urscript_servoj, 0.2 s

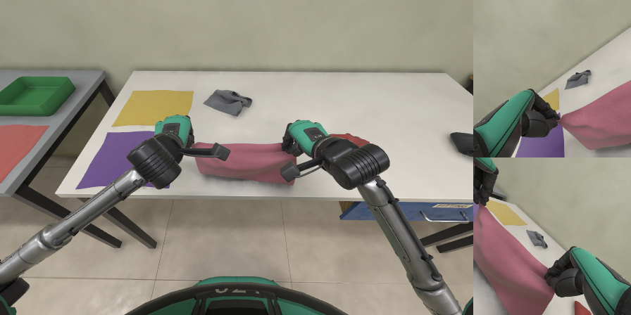R joints -3 27 -15 137 9 -64 19, 442 -134 964, 36 9 -93, 90 23 37, 0, tips 15 45 123, 22 49 125, 3 51 126, -13 47 121, -27 49 110. L joints 20 39 -42 135 -9 -84 59, 452 126 975, 37 3 -93, -92 -9 -38, 0, tips 14 -46 123, 22 -51 126, 5 -46 124, -12 -47 122, -27 -49 109. Torso joints 311. Base. Head 0 49. Camera 104 0 1359, 61 0 -79, 0 -100 0
servoj([-0.0462, 0.4720, -0.2618, 2.3885, 0.1617, -1.1153, 0.3381]) # right
rq_move(255) # right
set_thumb([0.015, 0.045, 0.123]) # right
set_index([0.022, 0.049, 0.125]) # right
set_middle([0.003, 0.051, 0.126]) # right
set_ring([-0.013, 0.047, 0.121]) # right
set_little([-0.027, 0.049, 0.110]) # right
servoj([0.3459, 0.6779, -0.7332, 2.3528, -0.1594, -1.4639, 1.0291]) # left
rq_move(255) # left
set_thumb([0.014, -0.046, 0.123]) # left
set_index([0.022, -0.051, 0.126]) # left
set_middle([0.005, -0.046, 0.124]) # left
set_ring([-0.012, -0.047, 0.122]) # left
set_little([-0.027, -0.049, 0.109]) # left
set_torso([0.311])
set_base([0.000, 0.000, 0.0000])
set_head([0.0010, 0.8500])

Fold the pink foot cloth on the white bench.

servoj([-0.0986, 0.4920, -0.2390, 2.3998, 0.1702, -1.0846, 0.3381]) # right
set_thumb([0.020, 0.078, 0.103]) # right
set_index([0.019, 0.029, 0.114]) # right
set_middle([0.005, 0.038, 0.119]) # right
servoj([0.3432, 0.6592, -0.7529, 2.3495, -0.1773, -1.4776, 1.0311]) # left
set_thumb([0.021, -0.081, 0.103]) # left
set_index([0.019, -0.027, 0.114]) # left
set_middle([0.005, -0.038, 0.119]) # left
set_ring([-0.012, -0.046, 0.122]) # left
